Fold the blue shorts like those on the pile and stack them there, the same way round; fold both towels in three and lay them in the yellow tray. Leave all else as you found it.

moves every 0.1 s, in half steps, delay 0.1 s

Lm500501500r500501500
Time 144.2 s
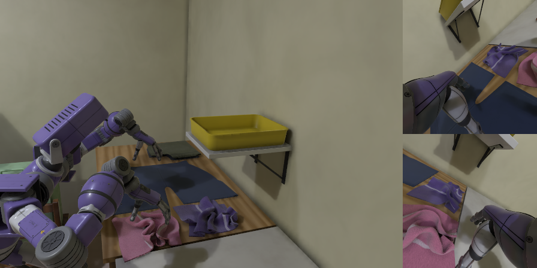C518 R460653471500600500599500511096t515488623i521606624m504606625r487607622e419631399 L439640577500600500401500489096t515512623i521394624m504394625r488393622e371630623

L498500510500496500500t500499500i500501500
L492500527500490500500
L487498546498482500500t500494502i500504501m500503500r500502500
L483498561498476502500t500497501i500502501m500504500r500503500
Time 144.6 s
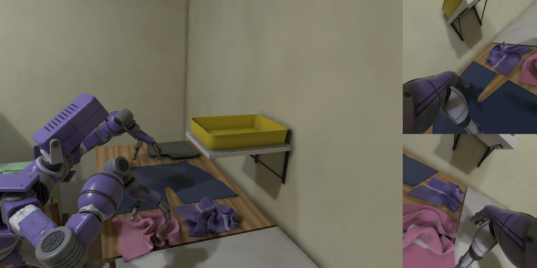C518 R460653471500600500599500511096t515488623i521606624m504606625r487607622e419631399 L438640581500600500401500484096t515511623i521396624m504395625r488394622e369630624

L481498574498472502500i500502501m500503500r500503500
L478498582500470502500t500499500i500502500m500501500r500501500
L476498584500468500500t500497501i500502501m500501500r500503500
L478498584498468500500t500487502i500507501m500504500r500504500
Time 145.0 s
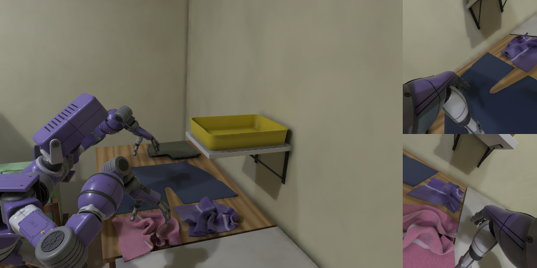C518 R460653471500600500599500511096t515488623i521606624m504606625r487607622e419631399 L434640596499600499406498465094t515507624i521399626m504398625r488397622e360630626

L478498584498466502500t500498500i500501500m500501500
L476498584498466502500t500485502i500508502m500504501r500504500
L476498584500468502500t500505498i500499499m500503500
L476498584500468502500t500496500i500502500r500504500
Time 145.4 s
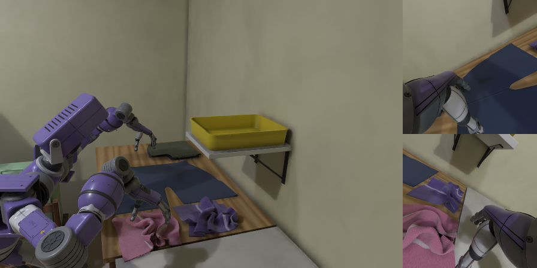C518 R460653471500600500599500511096t515488623i521606624m504606625r487607622e419631399 L429639613499600496418497444079t515497626i521404627m504401626r488402622e351629626

L479498586500468502500t500486500i500507500m500505500r500502500
L478498584500468500500t500501499i500500499m500503500r500502500
L476498584500468500500t500504499i500500499m500503500r500502500
L476498582498468502500t500506499r500504500
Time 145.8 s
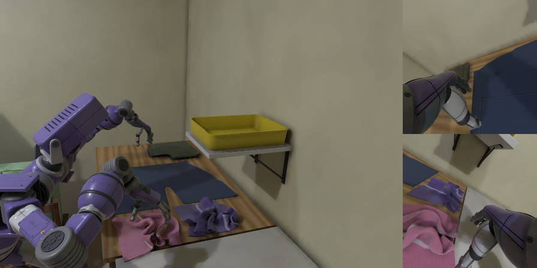C518 R460653471500600500599500511096t515488623i521606624m504606625r487607622e419631399 L425639632499600495433496426071t515493626i521408626m504406626r488405622e345629626

L478498582498468502500t500487500i500507501m500505500
L478498584500466502500t500500499i500502500m500503500
L478498584500466502500t500501499i500503500m500504500r500503500
L478498584500468502500t500505499i500501499
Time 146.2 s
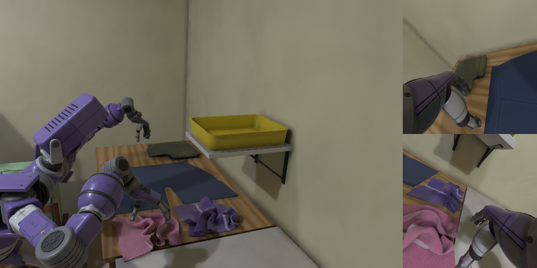C518 R460653471500600500599500511096t515488623i521606624m504606625r487607622e419631399 L420639649498600494452494412067t515492625i521410626m504410625r488409622e345629626

L478498584500468502500t500499500i500503500m500503500r500504500
L478498584500468502500t500494500i500501500r500504500
L478496584500468500500t501481499i500508500m500505499
L478496584500468500500t500498500i500502500m500503500r500502500
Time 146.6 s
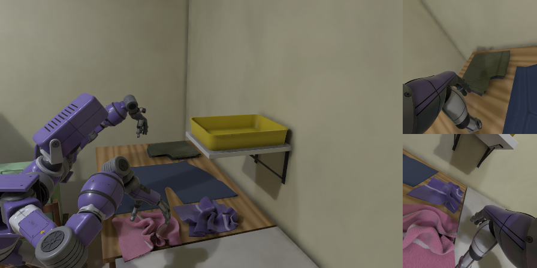C518 R460652471500600500599500511096t515488623i521606624m504606625r487607622e419631399 L415638666499600492474492404064t515491624i521412626m504413625r488413621e349629626

Re502500500 L479498578500470502500t500502500i500503500m500503500r500502500e538494498
L482500567500474502500t499506500i500501499m500502500r500503500
L486496555502478502500t500502500i500502500r500502500
L492498540502484502500i500501500
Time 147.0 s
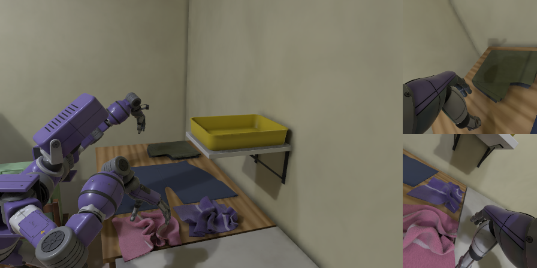C518 R460653471500600500599500511096t515488623i521606624m504606625r487607622e419631399 L411638682500600490494490401057t515489624i521417625m504417625r488416621e357628626

L496498525
hold
L500498502500500500500
hold
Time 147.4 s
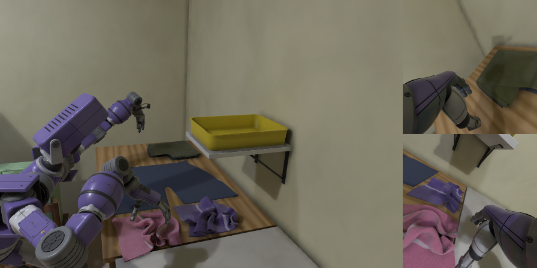C518 R460652471500600500599500511096t515488623i521606624m504606625r487607622e419631399 L410638686500600491500491400057t515489624i521417625m504417625r488417622e361627625

hold
L502500498
L506500483502504500500
L513500464502510500500
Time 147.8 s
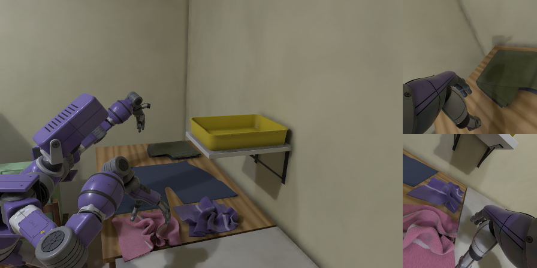C518 R460652471500600500599500511096t515488623i521606624m504606625r487607622e419631399 L410637686500600491499491400057t515489624i521417625m504417625r488417622e361627625

L518500445502516500500
L524500430500520500500
L527502421500522500500
L530500415500524498500
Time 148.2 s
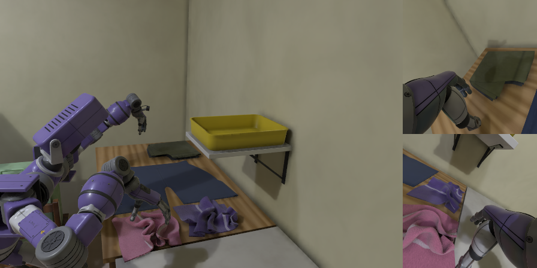C518 R460652471500600500599500511096t515488623i521606624m504606625r487607622e419631399 L414638673499600493488493401057t515489624i521417625m504417625r488417622e356629626

L531500412500524498500
L531500410500524500500
L531500410500526500500
L531500412502526500500
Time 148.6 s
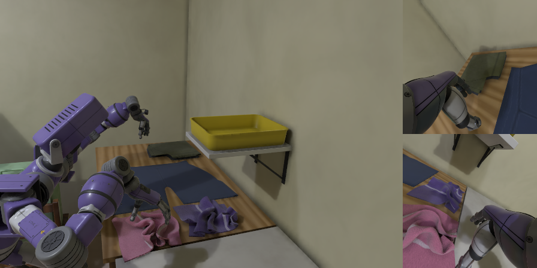C518 R460653471500600500599500511096t515488623i521606624m504606625r487607622e419631399 L421638655498600494471494405057t515489624i521417625m504417625r488417622e352630626

L527500421500522498500
L524500434500518498500
L519498451500514500500
L515500463500512500500
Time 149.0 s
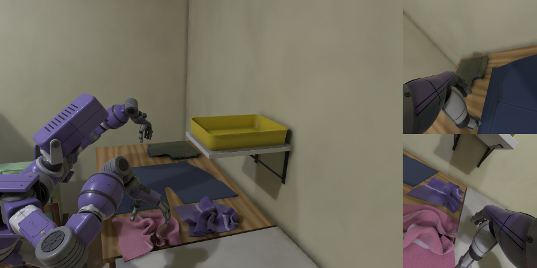C518 R460652471500600500599500511096t515488623i521606624m504606625r487607622e419631399 L426638640498600496457496410057t515489624i521417625m504417625r488417622e353630626

L508500483
L501500494
hold
hold
B500500501
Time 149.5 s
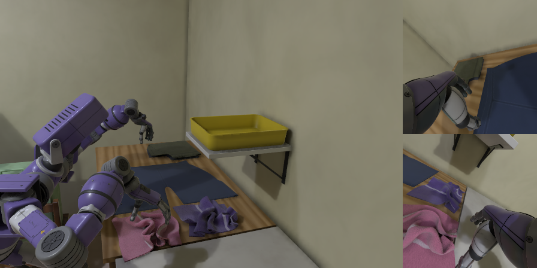C518 R460652471500600500599500511096t515488623i521606624m504606625r487607622e419631399 L427638636498600496453496412057t515489624i521417625m504417625r488417622e354630626

B504504508
B510511520
B517519535
B522526548
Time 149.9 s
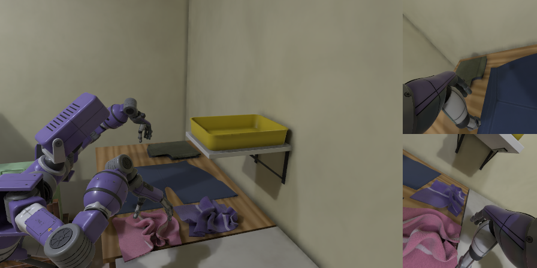C518 R463652479500600500599500515096t515488623i521606624m504606625r487607622e422631403 L424637642498600496457496410057t515489624i521417625m504417625r488417622e353630629

B526532557
B528535563
B529536564
B528534562
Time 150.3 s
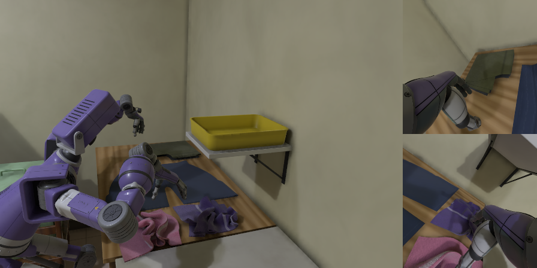C518 R473653517500600500595500531096t515488623i521606624m504606625r487607622e444631433 L407638671499600496472496404057t515489624i521417625m504417625r488417622e340630644

B525530554
B520524545
B514517532
B508510519
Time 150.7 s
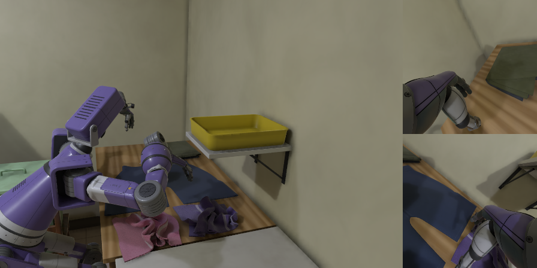C518 R477653551499600500589501545096t515488623i521606624m504606625r487607622e462631467 L389638695500600495487495401057t515489624i521417625m504417625r488417622e325630658

hold
hold
hold
hold
